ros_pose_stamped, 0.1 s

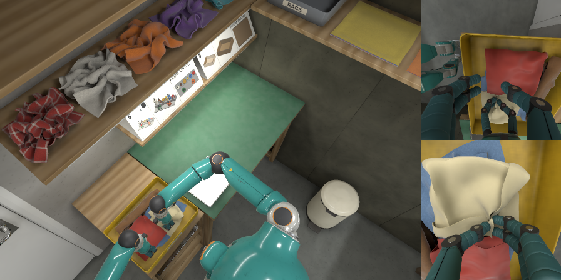R 447 -11 32, -3 4 -100, -100 0 3, 1, tips 0 -9 144, 12 10 146, -12 9 145. L 421 118 111, 0 -14 -99, 100 0 0, 34, tips 0 26 146, 12 -25 147, -12 -25 147. Base. Camera 67 161 1422, 31 -41 -86, -79 -62 1
right_pose: {position: {x: 0.4466, y: -0.0105, z: 0.0324}, orientation: {x: -0.707, y: 0.707, z: 0.025, w: 0.002}}
right_gripper: {position: 0.0009}
right_thumb: {thumb_x: 0.0000, thumb_y: -0.0087, thumb_z: 0.1438}
right_index: {index_x: 0.0115, index_y: 0.0102, index_z: 0.1455}
right_middle: {middle_x: -0.0115, middle_y: 0.0085, middle_z: 0.1450}
left_pose: {position: {x: 0.4207, y: 0.1176, z: 0.1105}, orientation: {x: 0.706, y: 0.705, z: -0.050, w: 0.050}}
left_gripper: {position: 0.0340}
left_thumb: {thumb_x: 0.0000, thumb_y: 0.0262, thumb_z: 0.1457}
left_index: {index_x: 0.0115, index_y: -0.0251, index_z: 0.1468}
left_middle: {middle_x: -0.0115, middle_y: -0.0248, middle_z: 0.1469}
base: {forward: 0.0000, left: 0.0000, turn_left: 0.000}

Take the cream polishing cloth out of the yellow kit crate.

right_pose: {position: {x: 0.4471, y: -0.0107, z: 0.0359}, orientation: {x: -0.707, y: 0.707, z: 0.025, w: 0.002}}
right_gripper: {position: 0.0000}
right_thumb: {thumb_x: 0.0000, thumb_y: 0.0042, thumb_z: 0.1376}
right_index: {index_x: 0.0115, index_y: -0.0007, index_z: 0.1414}
right_middle: {middle_x: -0.0115, middle_y: -0.0002, middle_z: 0.1410}
left_gripper: {position: 0.0347}
left_thumb: {thumb_x: 0.0000, thumb_y: 0.0266, thumb_z: 0.1457}
left_index: {index_x: 0.0115, index_y: -0.0255, index_z: 0.1469}
left_middle: {middle_x: -0.0115, middle_y: -0.0252, middle_z: 0.1469}
base: {forward: 0.0000, left: -0.0002, turn_left: 0.000}
